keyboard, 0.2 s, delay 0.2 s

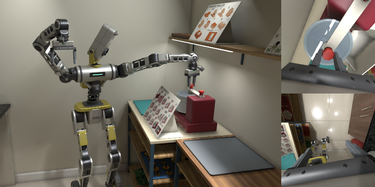R -436 231 1444, 0 100 0, -90 0 -43, 110. L 397 456 1871, 0 100 0, -86 0 -51, 36. Base. Camera 749, 1 27 96, 100 -2 0

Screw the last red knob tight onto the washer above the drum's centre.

L> d1 e26 x10
